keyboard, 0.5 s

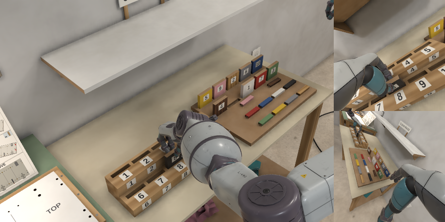R 740 743 1473, 0 100 0, -99 0 13, 119, tips 21 -14 152, 30 130 154, 6 130 155. L -40 957 916, -3 100 3, 67 4 -74, 10, tips 21 -42 153, 29 -71 155, 6 -72 155. Base. Camera 1824, -4 64 77, 100 7 0

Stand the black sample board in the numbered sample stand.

L> f2 z3 thumb -1 18 5 index 0 -15 5 middle 0 -7 2
